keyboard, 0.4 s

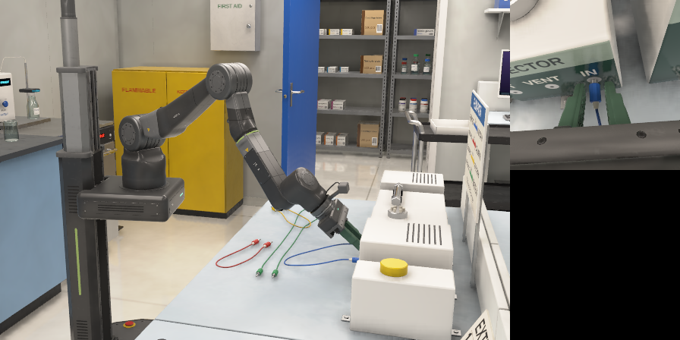R 283 539 1491, 73 68 -7, -27 19 -94, 22. Base. Camera 598, 0 22 97, 100 -1 0

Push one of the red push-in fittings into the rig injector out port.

> a5 r5 w2 z6
